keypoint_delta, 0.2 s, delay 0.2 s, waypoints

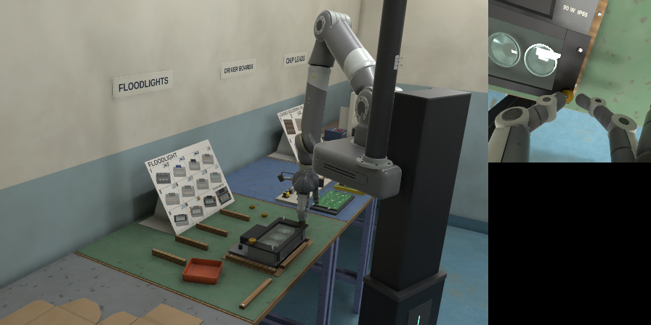R 247 720 1633, 1 100 0, 29 0 96, 13, tips 0 -17 174, 30 124 158, 0 19 178, -30 125 157. Base. Camera 830, 1 31 95, 100 -4 0

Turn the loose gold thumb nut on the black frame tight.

R497488504493499482505499518t500484502i500501499m500506500r500500500 B500500500
